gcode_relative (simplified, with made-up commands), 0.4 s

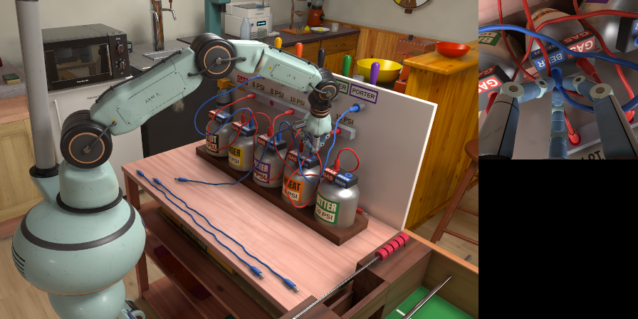R 665 -170 244, 22 21 -95, 68 66 31, 9, tips 0 -14 145, 12 9 147, -9 5 146. Base. Camera -306 -945 844, 57 67 -47, 78 -63 3

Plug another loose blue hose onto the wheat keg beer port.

G91 G1 X-17.8 Y-3.0 Z20.5 A0.1 B0.5 C-0.5 S39.4
M100 (thumb) 0.0 -5.4 0.0
M100 (index) 7.3 3.9 -0.1
M100 (middle) -12.7 8.3 -0.1
